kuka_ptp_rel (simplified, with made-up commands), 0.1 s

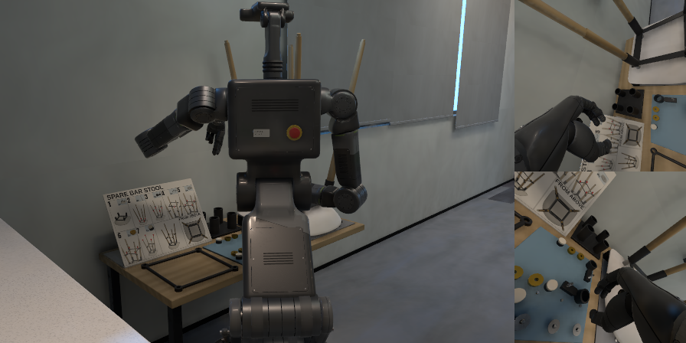R joints 3 12 -54 104 -23 -65 31, 328 1 677, 15 -16 -98, 89 44 6, 28, tips 15 26 124, 24 68 125, 6 68 125, -10 40 66, -21 39 60. L joints 52 43 -47 134 39 -115 53, 385 208 965, -9 23 -97, -99 3 10, 33, tips 15 -23 124, 23 -71 125, 6 -70 125, -10 -40 66, -22 -40 59. Torso joints 301. Base. Camera -1437 116 1266, 98 -4 -21, -5 -100 0

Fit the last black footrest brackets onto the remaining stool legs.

R: PTP_REL {A1 0.87, A2 -2.19, A3 -0.53, A4 -4.06, A5 -0.96, A6 1.98, A7 0.58}
R: GRIP(28.0)
L: GRIP(32.9)
